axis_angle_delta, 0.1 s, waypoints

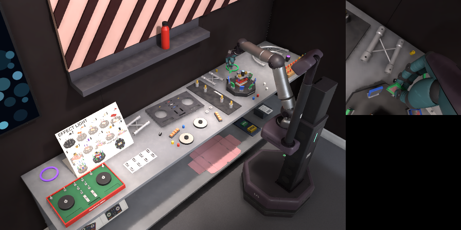R 637 -56 175, -20 2 -98, 98 -8 -20, 1, tips 16 38 125, 24 55 125, 7 53 125, -10 43 56, -22 42 51. Base. Camera -689 1660 1588, 57 -48 -67, -65 -76 -1

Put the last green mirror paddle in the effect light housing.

position: 0.0 0.1 0.0; rotation: -0.98 0.21 0.03 0.3; gripper: 0.1; thumb: -0.1 1.5 -0.5; index: -0.1 -0.6 -0.2; middle: -0.2 -0.9 -0.5; ring: 0.0 0.0 0.0; little: 0.0 0.0 0.0
base: 0.3 -4.2 0.0
